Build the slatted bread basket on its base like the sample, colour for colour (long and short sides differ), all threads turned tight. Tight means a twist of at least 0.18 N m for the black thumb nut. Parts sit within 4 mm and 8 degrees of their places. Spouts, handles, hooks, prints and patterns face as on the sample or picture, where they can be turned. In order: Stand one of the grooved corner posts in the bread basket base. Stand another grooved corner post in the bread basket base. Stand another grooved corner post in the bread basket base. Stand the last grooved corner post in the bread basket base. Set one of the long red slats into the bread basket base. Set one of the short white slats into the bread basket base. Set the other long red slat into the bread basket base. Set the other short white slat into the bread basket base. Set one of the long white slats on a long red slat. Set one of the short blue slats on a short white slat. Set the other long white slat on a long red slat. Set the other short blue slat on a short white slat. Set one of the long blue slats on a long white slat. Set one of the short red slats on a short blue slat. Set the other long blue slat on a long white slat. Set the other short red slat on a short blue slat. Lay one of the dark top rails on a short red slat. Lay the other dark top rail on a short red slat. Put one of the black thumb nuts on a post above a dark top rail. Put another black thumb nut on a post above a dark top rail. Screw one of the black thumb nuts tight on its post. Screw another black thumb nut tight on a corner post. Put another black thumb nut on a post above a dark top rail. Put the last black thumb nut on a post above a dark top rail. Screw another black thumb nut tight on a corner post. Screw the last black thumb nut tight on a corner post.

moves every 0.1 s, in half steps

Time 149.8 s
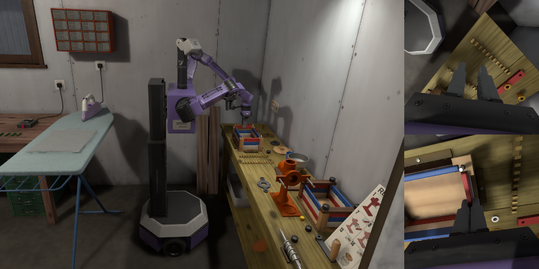C522 R584667704500600500491500600006e545582636 L560651759500600500581500558024e492548762

R502520499
hold
hold
hold
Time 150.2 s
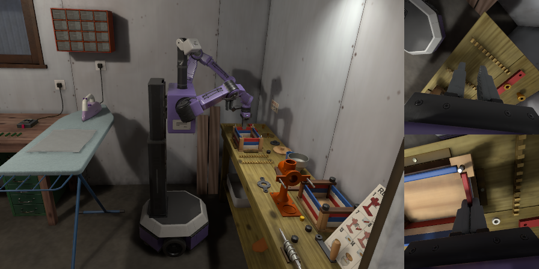C522 R584669704500600500491500600006e545583636 L560651759500600500581500558024e492548762

R500502500498502501518
hold
hold
R499502498500500500500
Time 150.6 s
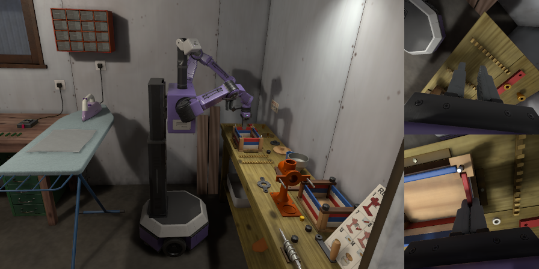C522 R584670704500600500491500600006e545584637 L560651759500600500581500558024e492548762

L500500500
hold
R500498500
hold
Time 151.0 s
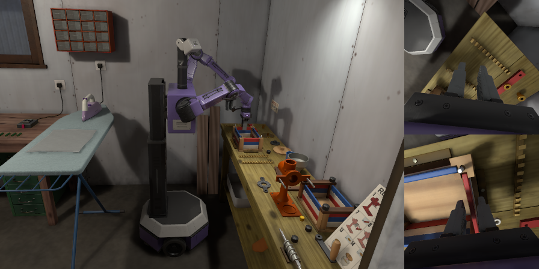C522 R584670704500600500491500600024e545584636 L560651760500600500581500558024e492548762

R500488500
R500470500
R502442496500504500500
R503418485500510500500
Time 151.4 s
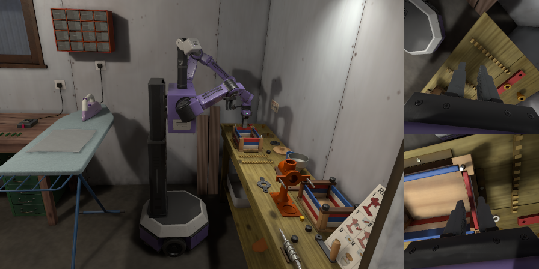C522 R584665704500600500492500600024e544582636 L560651760500600500581500558024e492548762

R509412461500520500524
R516428426500530500500e493440438
R525454396500540500500e497444419
R531478372500544500500e500452406
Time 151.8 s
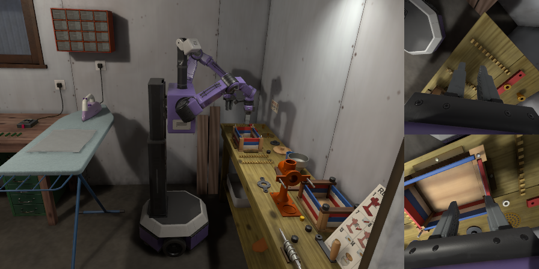C522 R587654693500600500508500600048e543572628 L560651760500600500581500558024e492548762

R534490360500546500500e499458402
R534498354498546501500
R534498354498546501500
R533500355498544501500
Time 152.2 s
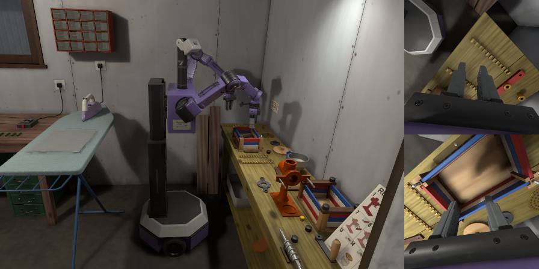C522 R592653670500600500533500594048e542566613 L560651759500600500581500558024e492548762

R534500354498544501500
R533500352500544500500e485484416
R533500352500546500500e485490416
R533500352500546500500
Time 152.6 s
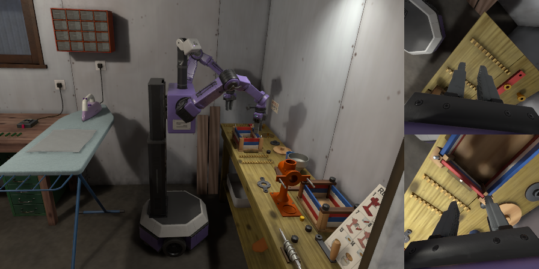C522 R598653647500600500555500583048e539563599 L560651760500600500581500558024e492548762

R533500352498546501500
R534500354498544501500
R534500354498544501500e486504436
R536500353500544500500e486508436
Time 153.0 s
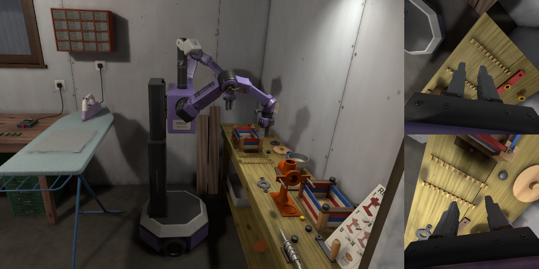C522 R603653624500600500574500568048e537562589 L560651760500600500581500558024e492548762

R536500353500546500500e487512441
R536500353499546498500e489516447
R534500354497546500500
R534500354497546500500
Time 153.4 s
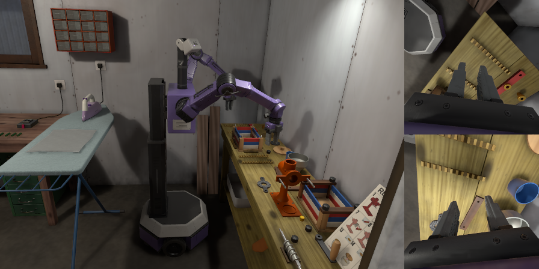C522 R608653600500600500588500547048e535565579 L560651759500600500581500558024e492548762

R533502355498546501500
R534508357500546500500e506532464
R530526368500548500500e513540468
R527550386499550498500e522548474
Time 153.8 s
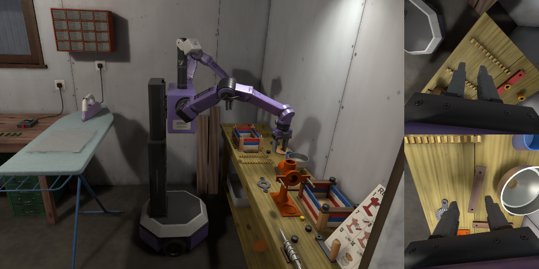C522 R614655578500600501597500523048e535569574 L560651759500600500581500558024e492548762

R521578412497550500500
R514600442499548498500
R509606467499542498500
R503594485499532498500
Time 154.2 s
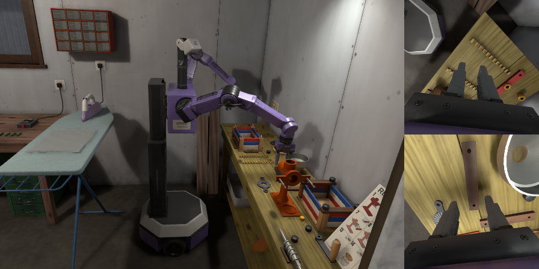C522 R616670569500600500600501497048e540577572 L560651759500600500581500558024e492548762

R501566494499522498500
R500538500
hold
hold
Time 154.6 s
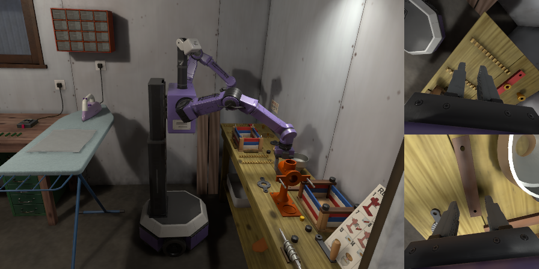C522 R616676568500600500600500490048e543581573 L560651759500600500581500558024e492548762

R500500500
hold
R500502500500500500494
R500520500
R501540502
R501556502
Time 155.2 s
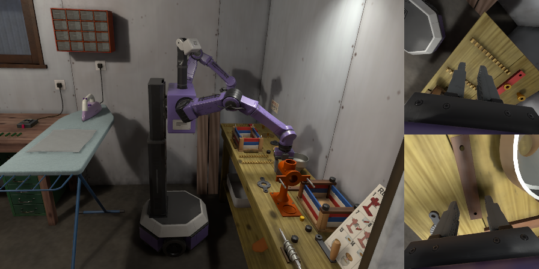C522 R616679568500600500599500490048e543582573 L560651760500600500581500558024e492548762

R501558502
R500546500
R499532498
hold
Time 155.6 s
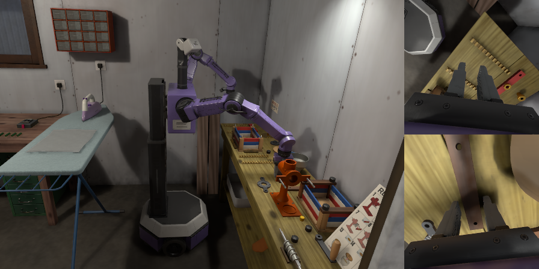C522 R616687568500600500600500490042e546586574 L560651759500600500581500558024e492548762

hold
hold
R500500500500500500460
R500500500500500500460
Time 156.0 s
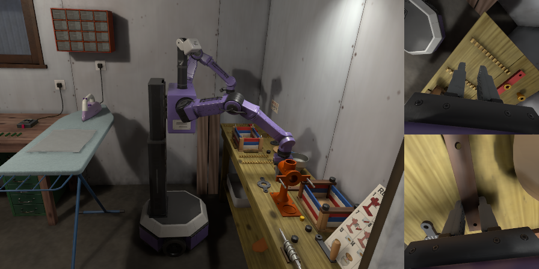C522 R616688568500600500600500490027e546587574 L560651759500600500581500558024e492548762

R500500500500500500472
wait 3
R500478500e494492492
R500454500
R500418500
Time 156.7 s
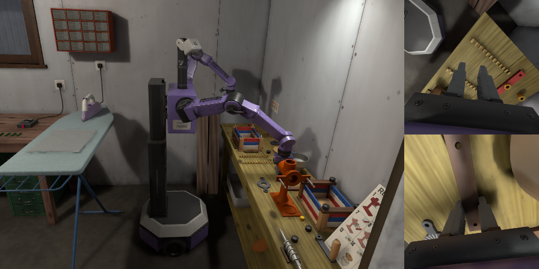C522 R616685568500600500600500490027e545586573 L560651759500600500581500558024e492548762

R498390501
R499368506501498502500
R497362513501494502500e465438498
R494376531501480502500e467444501
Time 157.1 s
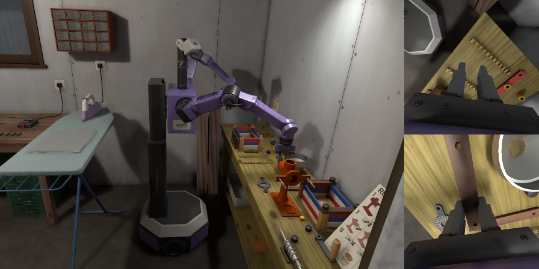C522 R616667569500600500600500491027e540576573 L560651759500600500581500558024e492548762

R490398553500466500500e470450504
R484432584498454501500e476456515
R477458610498450501500
R474480631498448501500
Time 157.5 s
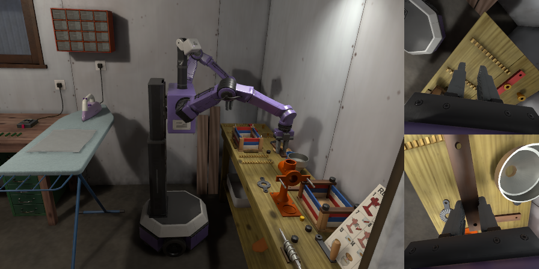C522 R614654580500600500599500512027e536569575 L560651759500600500581500558024e492548762

R472492641501448502500
R471498647501448502500e502478540
R468500649503448500500e505484540
R468500649502448499500e510488544
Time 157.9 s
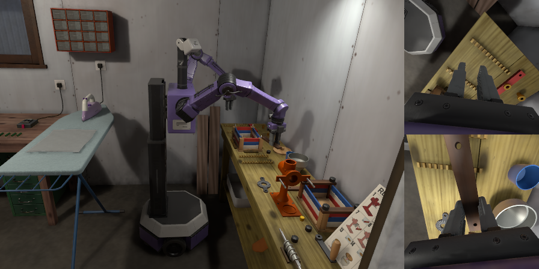C522 R610653602500600500592501539027e536565581 L560651759500600500581500558024e492548762

R468500649502448499500e513490549
R470498651501448502500e515494555
R470500651501448502500e519498560
R471500649501448502500e520504564
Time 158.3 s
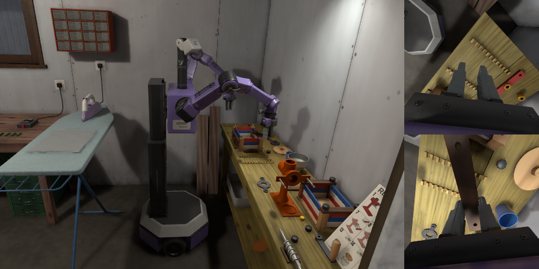C522 R605653626500600500577500564027e538563590 L560651759500600500581500558024e492548762

R471500649500448500500e520506567
R470500648500448500500
R471498649502448499500
R468500649503448500500
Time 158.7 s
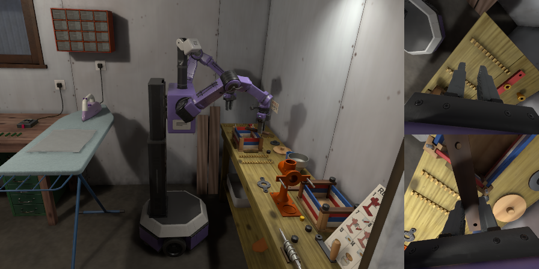C522 R601653649500600499556501583027e541564601 L560651759500600500581500558024e492548762

R471500649503448500500e517526580
R470500648501448502500e517532582
R471500649500448500500e515538587
R470500651502448499500
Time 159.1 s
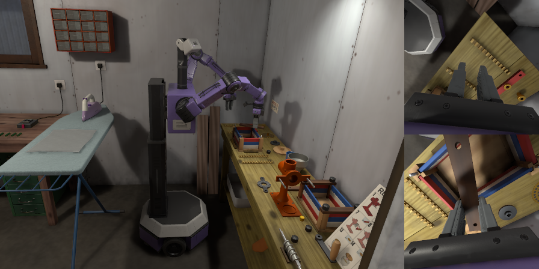C522 R596652673499600499530501595027e544569615 L560651759500600500581500558024e492548762

R470500648502448499500
R470500642503450500500
R474500628502454499500
R480504600502464499500
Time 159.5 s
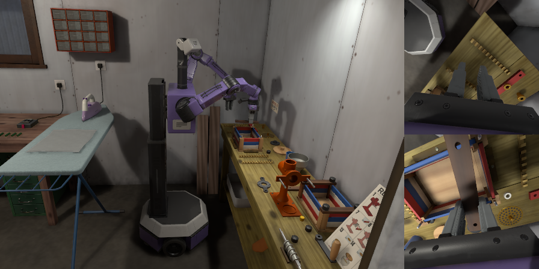C522 R592652696500600500503500600027e544576630 L560651760500600500581500558024e492548762

R485508570502474499500
R492508538500484500500
hold
hold
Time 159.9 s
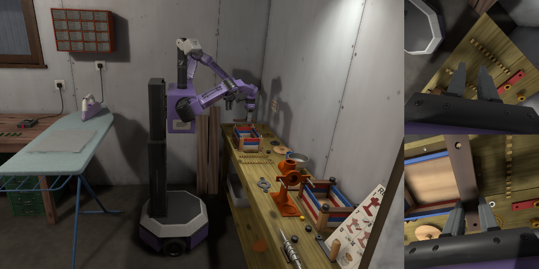C522 R590654705500600500491500600027e543581637 L560651760500600500581500558024e492548762

hold
hold
R500512500
R500524500
R500530500
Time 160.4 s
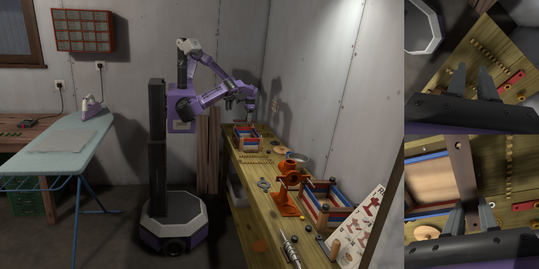C522 R590654705500600500491500600027e544582638 L560651760500600500581500558024e492548762

R500530500e507516496
R500524500
R499522498
hold
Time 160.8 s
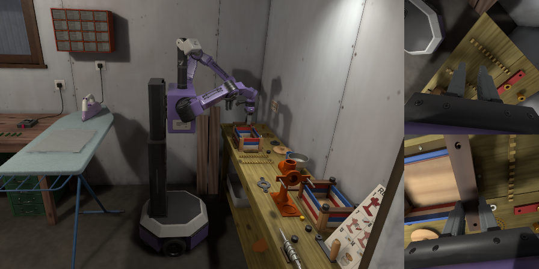C522 R590660705500600500491500600027e545584638 L560651760500600500581500558024e492548762

hold
R500502500
hold
hold
R500508500
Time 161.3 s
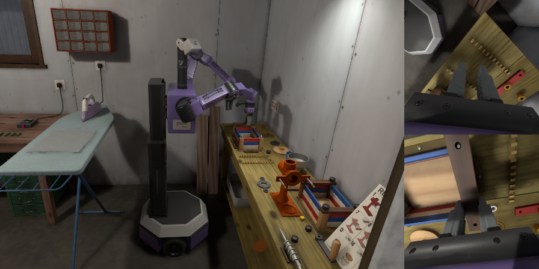C522 R590661705500600500491500600027e545584638 L560651760500600500581500558024e492548762

R500516500
R500524500
R500526500
hold
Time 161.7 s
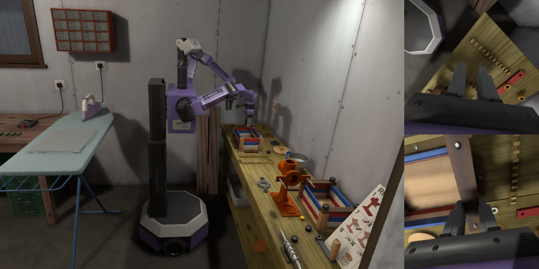C522 R590664705500600499491501600027e545586638 L560651760500600500581500558024e492548762

R500510500
hold
hold
R499502498501500502515 L502500480500504500500
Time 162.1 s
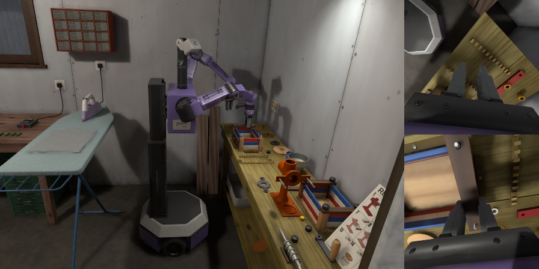C522 R590665705500600500491500600027e545586638 L560651759500600500581500558024e492548762

R499498498 L502500456500510500500
R499482498 L504500421500518500500
R499462493 L504500392500524500500
R497440474500504500500 L506500370500528500500
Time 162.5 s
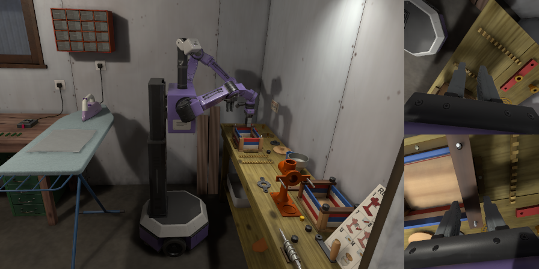C522 R590662704499600500491500600042e545585637 L561651748500600500586500550024e493547758

R492432450500508500500 L506500357500530500500
R486442415500512500500e494422419 L506500351500532500500
R482462388500516500500e492420397 L505500350500532500500
R477480370500518500500e489426384 L505500353499532498500
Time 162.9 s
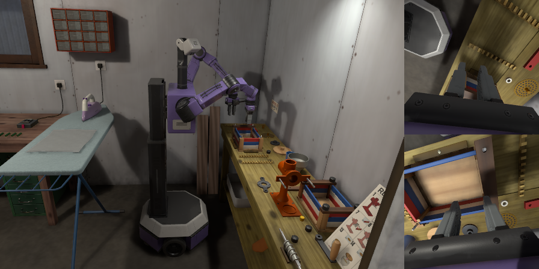C522 R588653692500600500497500600042e544574627 L562651725500600501594500535024e499545749

R475490362500520500500e483434384 L505500363497530500500
R474494360500520500500e477444386 L503500385497526500500
R474496360498520501500e472452388 L503500414497520500500
R476498359498520501500e467460389 L502498446
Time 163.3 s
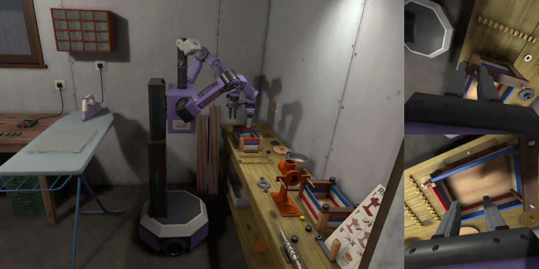C522 R584652670501600501508499600042e541564609 L562651707500600500598500522024e504545741

R476498359498520501500e463466393
R477498360498520501500e457472393
R475498362498520501500e453478394 L500500497500500500500
R475498362498520501500
